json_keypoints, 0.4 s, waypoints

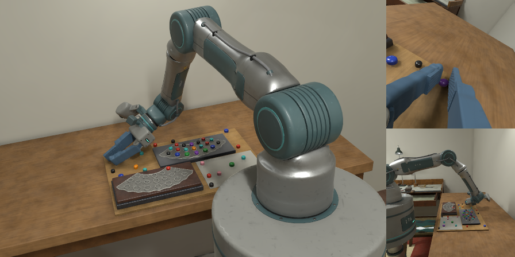R 492 488 27, -38 78 -49, 86 49 12, 16. Base. Camera -724 154 755, 88 5 -47, 1 -100 -8
{"arm": {"points": [537.9, 394.0, 85.9, 476.5, 479.0, 24.9, 507.6, 496.8, 29.1]}, "base": [0.0, 0.0, 0.000]}

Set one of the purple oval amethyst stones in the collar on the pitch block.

{"arm": {"points": [512.5, 369.6, 119.1, 458.6, 458.8, 57.8, 484.4, 471.8, 60.9]}, "base": [0.1, 0.0, 0.000]}
